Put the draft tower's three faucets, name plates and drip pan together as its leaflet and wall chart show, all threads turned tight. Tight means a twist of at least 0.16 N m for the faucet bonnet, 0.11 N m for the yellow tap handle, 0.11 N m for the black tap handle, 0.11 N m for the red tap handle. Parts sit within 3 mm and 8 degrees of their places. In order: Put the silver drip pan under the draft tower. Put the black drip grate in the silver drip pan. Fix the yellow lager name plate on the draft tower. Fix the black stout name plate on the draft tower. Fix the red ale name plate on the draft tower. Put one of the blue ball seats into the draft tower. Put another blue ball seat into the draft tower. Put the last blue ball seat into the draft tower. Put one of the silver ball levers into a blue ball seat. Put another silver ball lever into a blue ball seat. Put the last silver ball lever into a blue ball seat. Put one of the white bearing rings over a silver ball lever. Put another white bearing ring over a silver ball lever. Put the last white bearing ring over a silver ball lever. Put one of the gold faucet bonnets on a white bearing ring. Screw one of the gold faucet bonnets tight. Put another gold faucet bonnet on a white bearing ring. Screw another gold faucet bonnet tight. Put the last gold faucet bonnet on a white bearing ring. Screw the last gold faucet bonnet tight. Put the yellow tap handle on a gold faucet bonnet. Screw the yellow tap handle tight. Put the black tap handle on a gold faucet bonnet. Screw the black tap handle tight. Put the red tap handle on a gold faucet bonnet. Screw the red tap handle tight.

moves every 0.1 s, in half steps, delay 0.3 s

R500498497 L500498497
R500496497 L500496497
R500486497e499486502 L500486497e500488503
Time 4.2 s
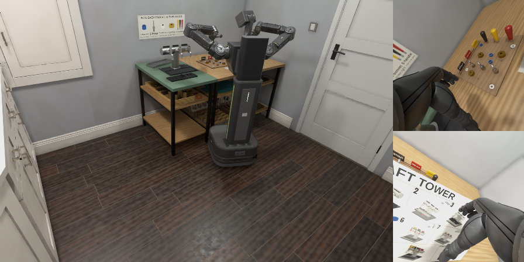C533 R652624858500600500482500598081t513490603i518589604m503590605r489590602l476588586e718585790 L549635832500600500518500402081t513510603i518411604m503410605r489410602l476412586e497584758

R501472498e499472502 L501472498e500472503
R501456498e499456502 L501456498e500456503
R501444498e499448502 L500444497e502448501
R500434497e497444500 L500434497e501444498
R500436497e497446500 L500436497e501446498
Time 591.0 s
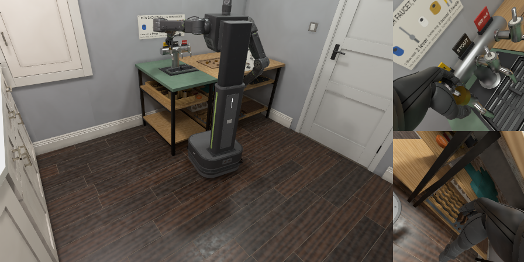C533 R615730756520598502445510583081t513490603i518589604m503590605r489590602l476588586e640626694 L452632803501600498543498410038t513486604i520435605m505435605r492466554l482468549e441571710

Ll500500501
L501498497
hold
Lt500497500i500503500m500504500
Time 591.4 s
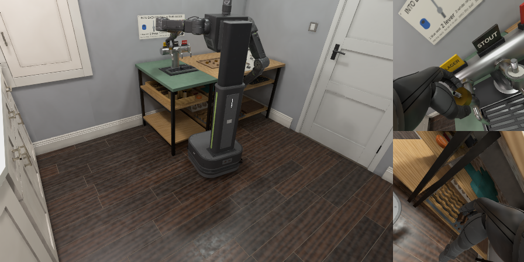C533 R616730756520598502445510583081t513490603i518589604m503590605r489590602l476588586e640626694 L452631803501600501576500434038t513486604i520436605m505436605r492466555l482467550e444570717

Lt500495500i500504500m500505500
Li500504500m500505500
Lt500501500i500504500
Lt500494499i500502500m500503499
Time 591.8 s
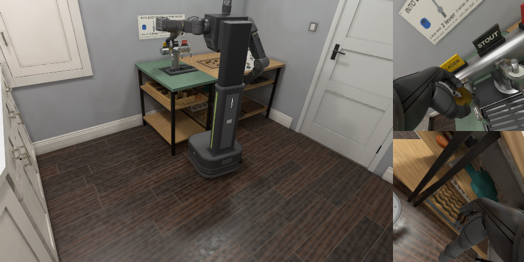C533 R615730756520598502445510583081t513490603i518589604m503590605r489590602l476588586e640626694 L452631803500600500576500435035t513485604i520437605m505438605r492466555l482467550e444570717

Lt501483496i499507498m500508497r500500498l500500498
Lt502473492i499511497m500512495l501500498
Lt503474492i499512497m500513495r500500498
Lt503474492i498513497m500514495r500500498l501500498
Lr500500498
L501498497500510500500r500500498l500500498
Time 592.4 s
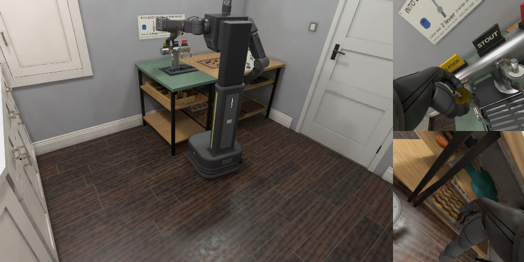C533 R616730756520598502445510583081t513490603i518589604m503590605r489590602l476588586e640626694 L452631803500600500576500434029t512481604i521440605m505440605r492466553l483467548e444570717

L501498497500550500500r500500498l500500498
L501498497500594500500
L501498497500622500500r500500498l500500498e474488450
L501500497502630499500
L501498497502626499500r500500498l500499499
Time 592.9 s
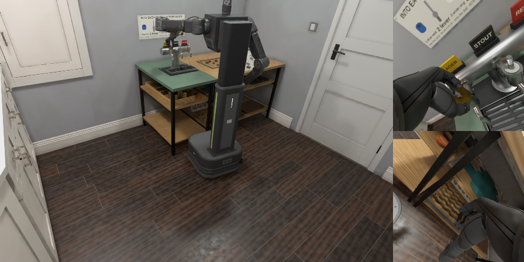C533 R615730756520598502445510583081t513490603i518589604m503590605r489590602l476588586e640626694 L452631803501600499565499424029t513481604i520440605m505441605r492466551l482467546e444570716

L501498497504622499500
L499498498504624499500
L501498497503630497500
L504498499505614496500t500475491r500499499l500499499
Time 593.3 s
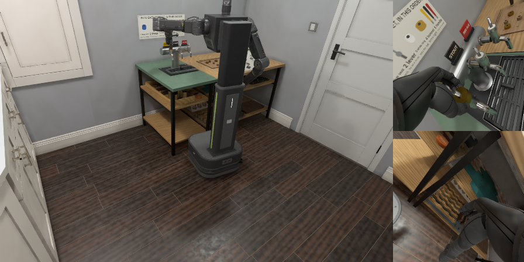C533 R615730756520598502445510583081t513490603i518589604m503590605r489590602l476588586e640626694 L452631803500600498496498400028t514481604i520439605m505440605r492466549l482467544e440569709

L506498498505574494500
hold
hold
Lm500513496r499499499
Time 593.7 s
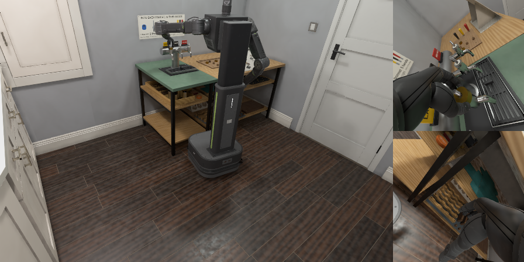C533 R616730756520598502445510583081t513490603i518589604m503590605r489590602l476588586e640626694 L452631803500600499434499425028t515481604i520439605m505441605r492465548l482466543e443576714

hold
Lt500480495i499510498m500510497r500499500
Lt500493499i500503500m500504499r501500500
Lt500501500i500499500m500500499r501501500
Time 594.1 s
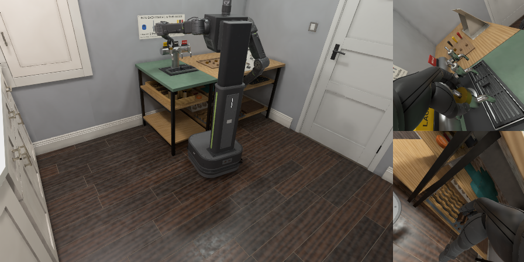C533 R615730756520598502445510583081t513490603i518589604m503590605r489590602l476588586e640626694 L452631803501600500427501431028t513481604i520440605m505440605r492465547l482465543e445577717

Lm500499500r500501500
L501498497t500501500i500498500m500498500
Lt500501500i500497500m500497500
Lt501502500i500496500m500496500
Li500498500m500498500
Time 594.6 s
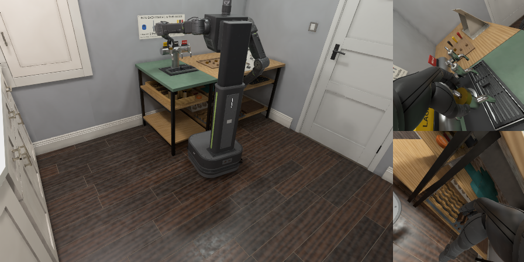C533 R615730756520598502445510583081t513490603i518589604m503590605r489590602l476588586e640626694 L452631803501600500428501431033t513484604i520438605m505439605r492465547l482465543e445577717

L502498499500492500500t500502500r500500502l500500501
L499500498499454503500l500501503e481482472
L499500498497410503500t499500500m501500500r500501505
L501498496499384503500r500501503l500501504
L505496496502380499500
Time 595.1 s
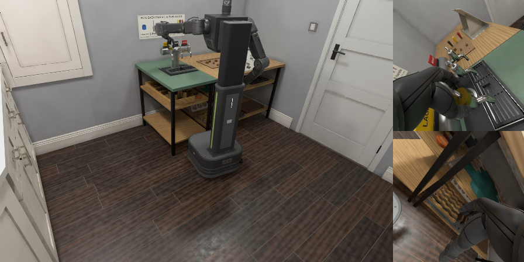C533 R615730756520598502445510583081t513490603i518589604m503590605r489590602l476588586e640626694 L452631803501600500428501430038t513486604i520435605m505436605r492465548l482465543e445577717

L508496498504378499500r500500502l500500502e490472482
L506498500504370499500l500500501
L503496501504362501500l500500501
L501496502504358501500r500500502l501501502e528504556
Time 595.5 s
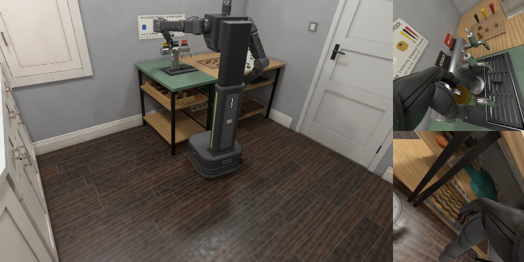C533 R615729756520598502445510583081t513490603i518589604m503590605r489590602l476588586e640626694 L451632803499600498478497403038t513486604i520435605m505436605r492466552l482467547e441570709

Re499500498 L499494503503384503500
L500496500503428503500e521496541
hold
L501496497
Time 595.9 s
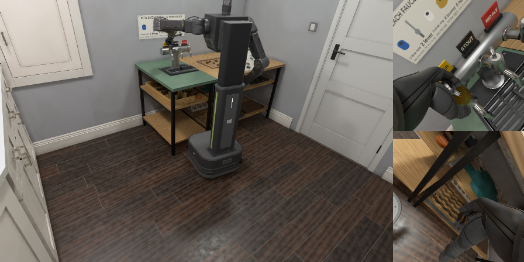C533 R615730756520598502445510583081t513490603i518589604m503590605r489590602l476588586e640626695 L452632803502600499552498414038t513486604i520435605m506435606r492466554l482467549e442570712

hold
L501498497498500501500
hold
hold
